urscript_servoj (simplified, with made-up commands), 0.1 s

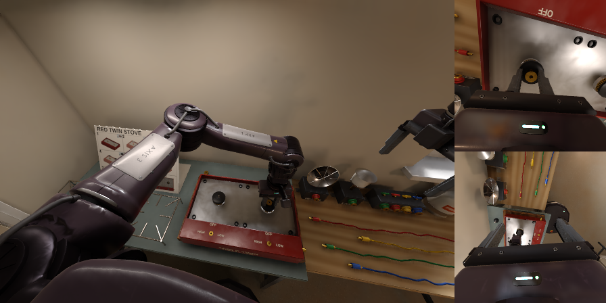R joints 155 31 -147 96 -74 50 -162, 489 -273 416, 0 0 -100, -90 -44 0, 110. L joints 91 5 -109 78 -71 8 3, 474 -23 101, -5 -2 -100, -33 94 0, 32. Torso joints 779. Base. Camera 133 28 693, 66 26 -70, 36 -93 0
right: servoj([2.7065, 0.5421, -2.5606, 1.6733, -1.2915, 0.8684, -2.8204])
right: rq_move(0)
left: servoj([1.5813, 0.0879, -1.9074, 1.3558, -1.2367, 0.1328, 0.0504])
left: rq_move(181)
set_torso([0.779])
set_base([0.000, 0.000, 0.0000])

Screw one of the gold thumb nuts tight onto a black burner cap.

right: servoj([2.7080, 0.5403, -2.5611, 1.6714, -1.2933, 0.8713, -2.8230])
left: servoj([1.5786, 0.1065, -1.8953, 1.3804, -1.2312, 0.1055, 0.4300])
set_torso([0.778])
set_base([0.000, 0.000, -0.0003])
